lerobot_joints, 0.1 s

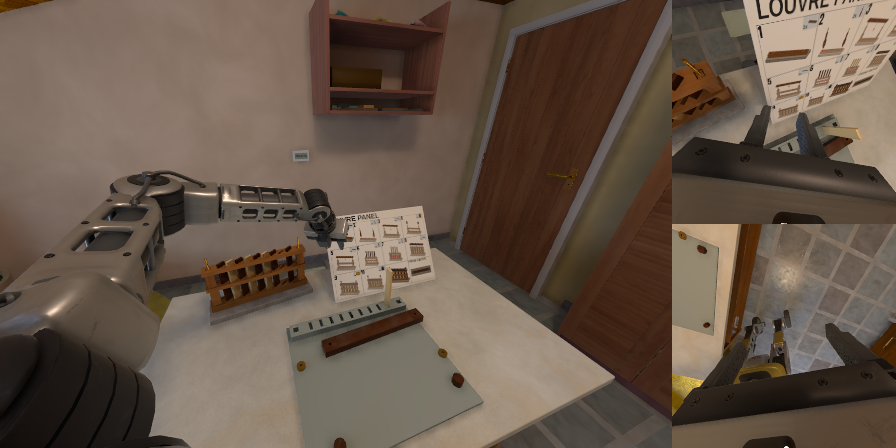R joints 123 58 -87 120 -59 107 -113, 320 -220 411, 0 0 -100, 0 -100 0, 110. L joints 107 65 -118 90 -112 53 59, 570 437 237, 55 19 -81, 40 -91 6, 37. Torso joints 477. Base. Head 39 25. Camera 112 58 584, 70 57 -42, 63 -78 0
{"right_j1.pos": 122.6, "right_j2.pos": 57.9, "right_j3.pos": -87.2, "right_j4.pos": 119.5, "right_j5.pos": -58.9, "right_j6.pos": 106.9, "right_j7.pos": -113.2, "right_grip.pos": 100, "left_j1.pos": 107.2, "left_j2.pos": 65.4, "left_j3.pos": -117.7, "left_j4.pos": 90.1, "left_j5.pos": -111.6, "left_j6.pos": 53.5, "left_j7.pos": 59.3, "left_grip.pos": 33, "t1.pos": 477.3, "forward.pos": 0.0, "left.pos": 0.0, "turn_left.pos": 0.0, "pan.pos": 39.0, "tilt.pos": 24.9}

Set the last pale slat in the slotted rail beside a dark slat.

{"right_j1.pos": 122.7, "right_j2.pos": 57.9, "right_j3.pos": -87.2, "right_j4.pos": 119.4, "right_j5.pos": -58.8, "right_j6.pos": 106.9, "right_j7.pos": -113.2, "right_grip.pos": 100, "left_j1.pos": 106.5, "left_j2.pos": 64.1, "left_j3.pos": -117.4, "left_j4.pos": 89.6, "left_j5.pos": -108.6, "left_j6.pos": 48.6, "left_j7.pos": 51.0, "left_grip.pos": 33, "t1.pos": 476.9, "forward.pos": 0.0, "left.pos": 0.0, "turn_left.pos": 0.0, "pan.pos": 39.0, "tilt.pos": 24.9}
